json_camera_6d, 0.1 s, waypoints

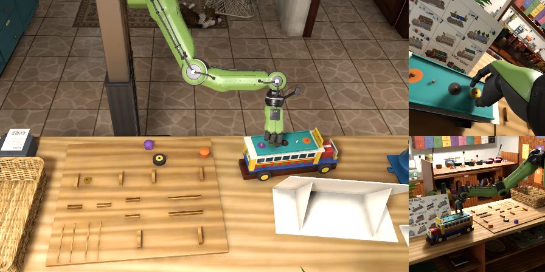R 250 17 1405, -5 66 75, -6 74 -66, 10, tips 1 29 125, 29 64 126, 6 45 69, -10 42 61. Base. Camera 1172, 4 -70 -72
{"arm": {"position": [0.250, 0.017, 1.405], "rotation": [0.997, 0.076, -0.003, -0.059, 0.745, -0.665], "gripper": 0.010, "thumb": [0.001, 0.029, 0.125], "index": [0.029, 0.064, 0.126], "middle": [0.006, 0.045, 0.069], "ring": [-0.010, 0.042, 0.061]}, "base": [0.000, 0.000, 0.000]}

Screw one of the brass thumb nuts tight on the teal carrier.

{"arm": {"position": [0.249, 0.017, 1.405], "rotation": [0.996, 0.084, -0.003, -0.065, 0.745, -0.664], "gripper": 0.000, "thumb": [0.005, 0.040, 0.124], "index": [0.027, 0.054, 0.124], "middle": [0.006, 0.045, 0.069], "ring": [-0.010, 0.042, 0.061]}, "base": [0.001, 0.000, -0.001]}
